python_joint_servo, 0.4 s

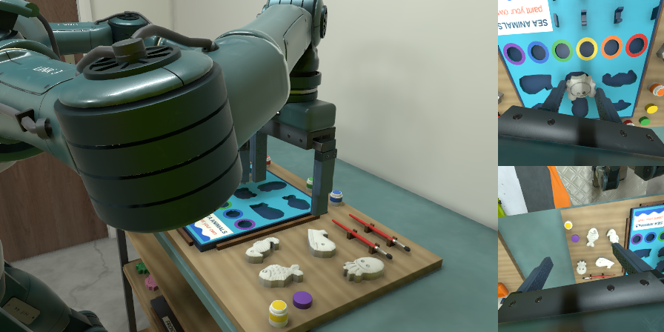R joints 115 86 -104 123 -82 99 -143, 337 -373 200, 0 0 -100, 0 100 0, 110. L joints 92 -2 -104 69 97 -79 -133, 480 -66 84, -1 1 -100, 38 92 1, 54. Torso joints 391. Base. Camera 3 -742 431, 55 75 -38, 81 -59 1
right.servo_j([2.013, 1.498, -1.810, 2.143, -1.435, 1.723, -2.489])
right.gripper.move(0.110)
left.servo_j([1.606, -0.028, -1.809, 1.200, 1.694, -1.371, -2.321])
left.gripper.move(0.054)
torso.move(0.391)
base.move(0.000, 0.000, 0.000)

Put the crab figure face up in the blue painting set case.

right.servo_j([2.013, 1.499, -1.810, 2.143, -1.434, 1.724, -2.490])
left.servo_j([1.558, -0.063, -1.827, 1.135, 1.673, -1.336, -2.468])
left.gripper.move(0.044)
